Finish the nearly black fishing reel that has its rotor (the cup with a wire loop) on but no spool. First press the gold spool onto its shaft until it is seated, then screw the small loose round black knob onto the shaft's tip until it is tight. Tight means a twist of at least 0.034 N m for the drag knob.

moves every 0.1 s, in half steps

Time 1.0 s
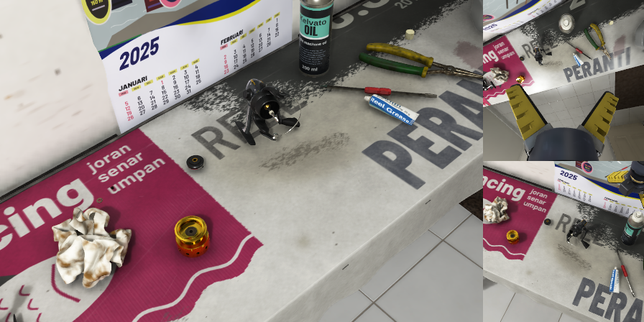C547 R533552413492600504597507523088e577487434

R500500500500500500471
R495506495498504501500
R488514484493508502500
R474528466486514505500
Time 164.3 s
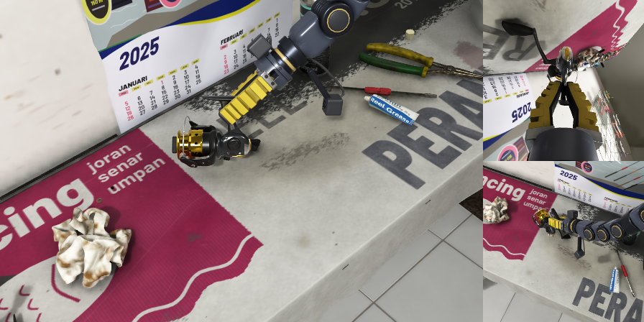C547 R491617384423554466507454411003e548549419

R496502501
R498502501497502503500
hold
R500498500499500502500
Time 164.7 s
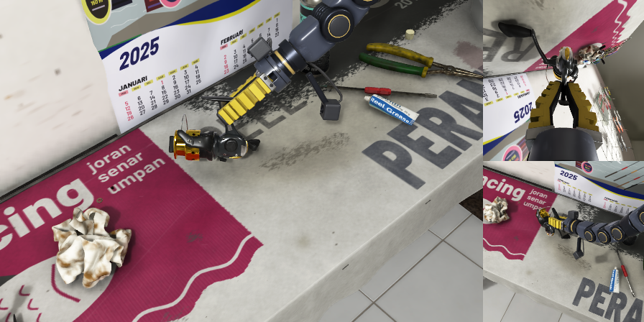C547 R490618384421551466507452413003e548551419

hold
hold
R499500502498502501500
R498502501495504503500
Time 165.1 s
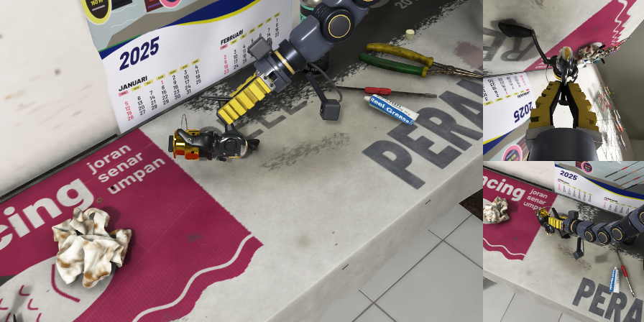C547 R490618384421550466507451413003e548551419

R498504501493504502500
R497504503491504504500
R497506503491506504500
R497506503491506504500
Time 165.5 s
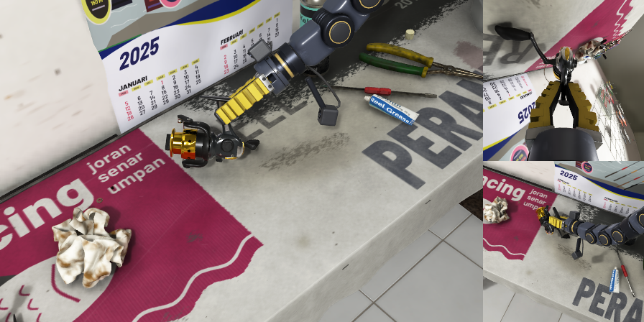C547 R489619385418547466505446416003e548553418

R497504503491506504500
R499504504491504504500
R499506504491504504500
R499506504491506504500
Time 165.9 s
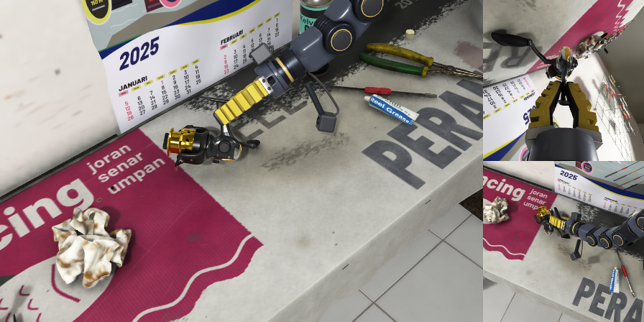C547 R489620386416542466503441419003e548556418

R499504502491506504500
R499504502489504501500
R499504502489504501500
R499504504489506503500
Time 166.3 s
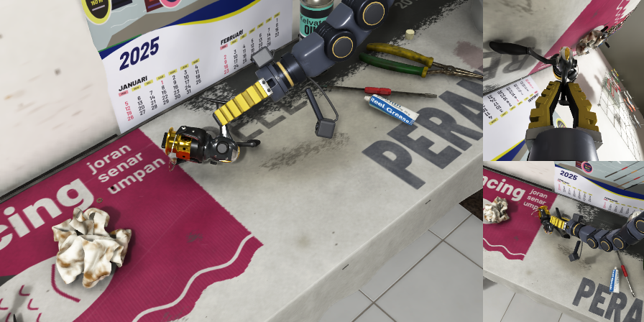C547 R489621386414538466501435424003e548559418

R499504502489504503500
R501504502489504501500
R501504502489504501500
R502506501489504503500
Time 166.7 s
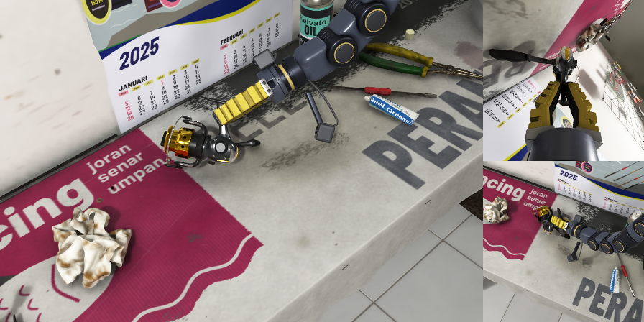C547 R489622387412534466500429430003e548561418

R504506501489504503500
R503504503487504503500
R503502503487504503500
R503502503487504503500
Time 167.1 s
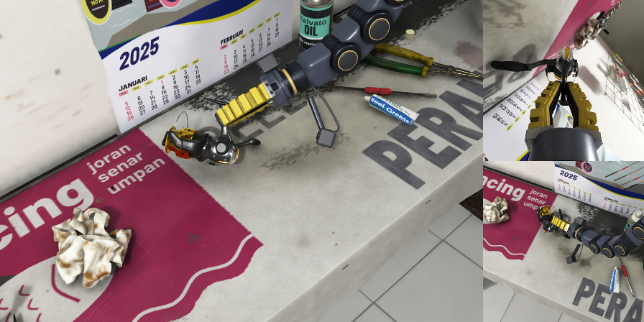C547 R489623387411529466499423437003e549564417

R504504501489504503500
R504502501489504503500
R506500502486504505500
R506500502486504505500
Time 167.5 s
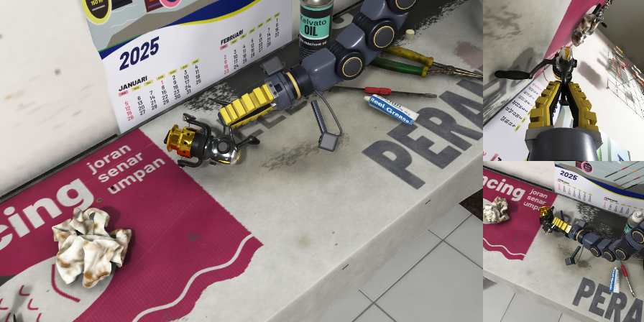C547 R491624387409524466499417444003e550567416

R504502501489502501500
R503502503491502502500
hold
hold
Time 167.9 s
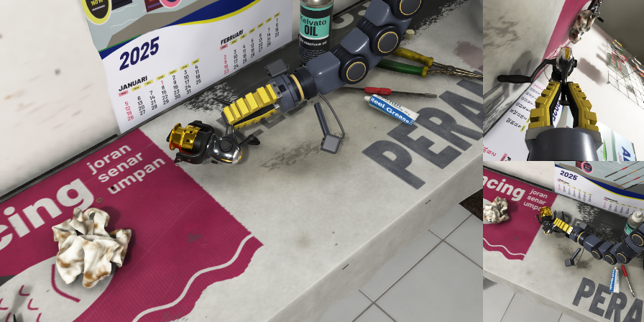C547 R491624388408521466499414449003e551569416

hold
R502500501496502501500
R503500503491502502500
R503502503489504503500
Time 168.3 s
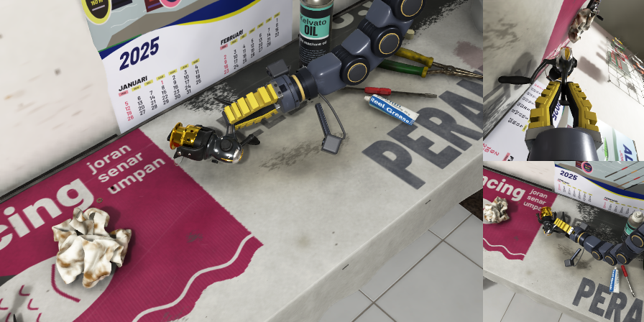C547 R492624388408519466499412452003e551569416

R505502503487504503500
R508502502487504503500
R507502504489504503500
R508502502489504501500
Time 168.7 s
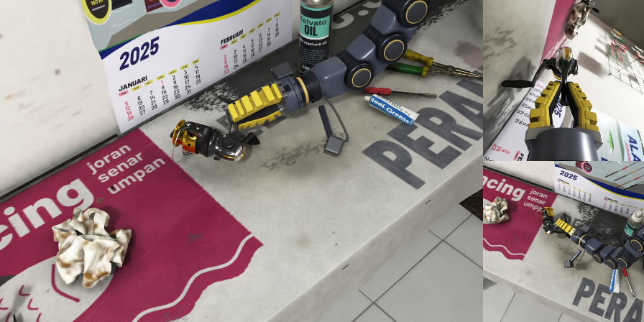C547 R493625388407514467500408460003e552572415

R508502502489504501500
R508502502489504501500
R508502500492504500500
R508502500492504500500
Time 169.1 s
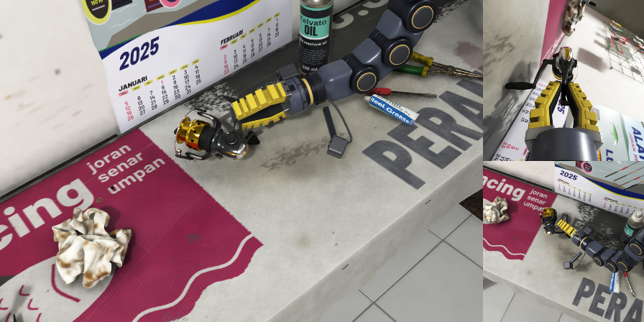C547 R495625389406511469499406467003e554573414

R508502500492504500500
R508502500492504500500
R508504500492502498500
R508504500494502498500
